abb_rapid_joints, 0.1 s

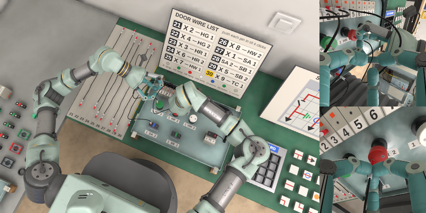R joints 82 22 -89 98 -124 97 15, 484 -32 99, -2 15 -99, -86 -50 -5, 0, tips 0 -9 132, 5 3 131, -7 5 132. L joints 55 38 -47 101 -100 80 -30, 500 52 198, 1 -85 -53, 58 -43 69, 18, tips 0 17 132, 15 -8 132, -15 -8 132. Torso joints 385. Base. Camera 191 -98 1196, 24 11 -96, 41 -91 0
T_ROB_R: MoveAbsJ [82.2,22.5,-88.8,97.9,-123.7,97.4,15.1], vmax, fine, tool0;
T_ROB_R: g_MoveTo 0.1;
T_ROB_R: Set_thumb [0.0,-9.4,131.8];
T_ROB_R: Set_index [5.1,3.3,131.1];
T_ROB_R: Set_middle [-7.3,4.7,132.1];
T_ROB_L: MoveAbsJ [54.5,38.3,-46.6,101.3,-100.0,80.1,-29.8], vmax, fine, tool0;
T_ROB_L: g_MoveTo 17.6;
T_ROB_L: Set_thumb [0.0,16.9,132.4];
T_ROB_L: Set_index [14.6,-8.4,132.4];
T_ROB_L: Set_middle [-14.5,-8.3,132.3];
Set_torso [385.2];
Set_base [0.0,0.0,0.0];

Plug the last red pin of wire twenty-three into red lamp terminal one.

T_ROB_R: MoveAbsJ [80.7,22.2,-89.5,96.9,-124.5,96.2,14.9], vmax, fine, tool0;
T_ROB_R: g_MoveTo 9.1;
T_ROB_R: Set_thumb [0.0,7.1,118.9];
T_ROB_R: Set_index [-13.8,-8.2,111.7];
T_ROB_R: Set_middle [14.7,-8.8,110.6];
T_ROB_L: MoveAbsJ [55.5,42.0,-45.1,101.2,-97.2,82.6,-31.8], vmax, fine, tool0;
T_ROB_L: g_MoveTo 18.5;
T_ROB_L: Set_thumb [0.0,17.2,133.1];
T_ROB_L: Set_index [14.7,-8.2,132.4];
T_ROB_L: Set_middle [-14.9,-8.3,132.5];
Set_base [0.0,0.1,0.0];
